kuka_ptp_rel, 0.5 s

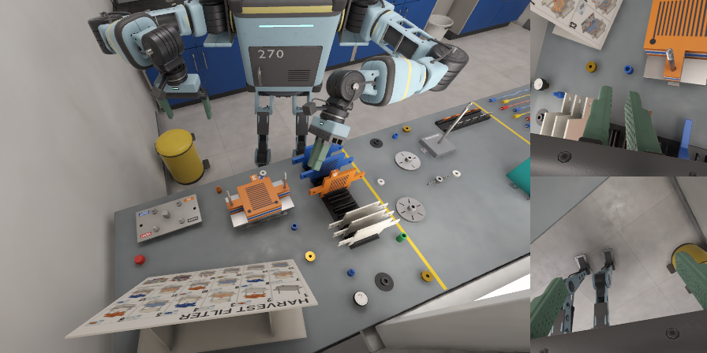R joints 117 61 -82 118 99 -100 58, 419 -290 240, 0 0 -100, 0 -100 0, 110. L joints 104 36 -81 108 57 -68 2, 579 83 209, 58 -29 -76, -81 -35 -48, 15. Torso joints 450. Base. Camera 986 -10 726, -57 -6 -82, -5 100 -4

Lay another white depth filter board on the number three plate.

R: PTP_REL {A1 -0.12, A2 -0.02, A3 -0.08, A4 -0.03, A5 -0.07, A6 0.08, A7 -0.03}
L: PTP_REL {A1 -1.76, A2 3.27, A3 6.42, A4 -25.56, A5 31.02, A6 -0.85, A7 -29.63}
